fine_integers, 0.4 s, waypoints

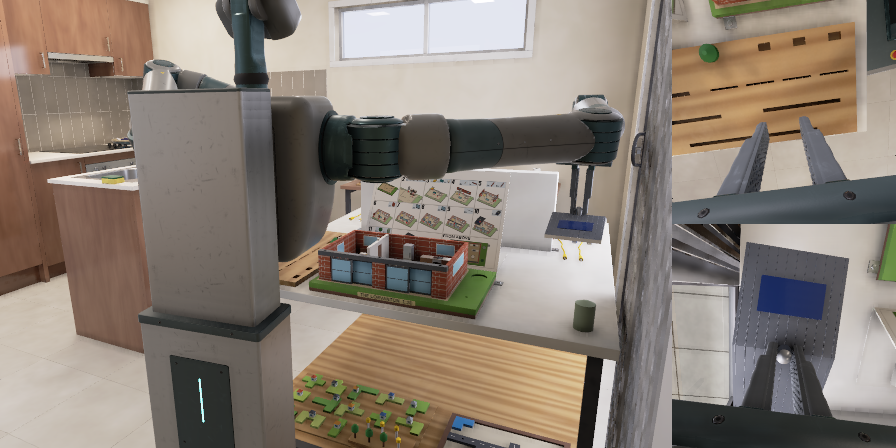R 623 -642 177, -1 0 -100, 18 98 0, 17. L 499 169 178, 0 0 -100, -99 11 0, 39. Base. Camera -807 -486 478, 91 34 -25, 34 -94 -2
62313,-64218,17694,-2785,-31229,-1,1713,49887,16870,17819,-20952,23379,70,3851,0,0,0

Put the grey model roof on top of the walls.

62135,-63227,26151,-2718,-31312,-56,733,49912,16859,17811,-20839,23454,33,3851,-20,-42,-4
